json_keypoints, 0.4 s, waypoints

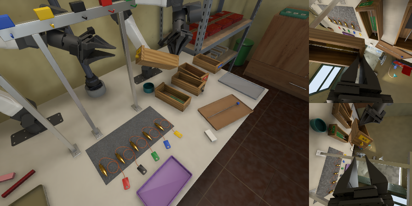R 149 88 1044, 66 68 -31, 10 32 94, 26. L 255 318 967, 62 -51 -60, 35 86 -37, 7. Camera 650 -97 1301, -54 41 -74, 62 78 -2
{"right": {"points": [69.7, 6.2, 1080.7, 146.6, 80.8, 1021.8, 151.3, 95.9, 1065.5]}, "left": {"points": [180.9, 378.5, 1039.0, 259.8, 329.3, 961.9, 250.5, 306.1, 971.9]}}

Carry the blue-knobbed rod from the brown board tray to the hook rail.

{"right": {"points": [63.8, -4.0, 1083.6, 140.7, 70.0, 1024.1, 145.4, 85.5, 1067.2]}, "left": {"points": [168.6, 403.5, 1043.7, 242.0, 375.1, 952.6, 242.9, 357.0, 961.2]}}
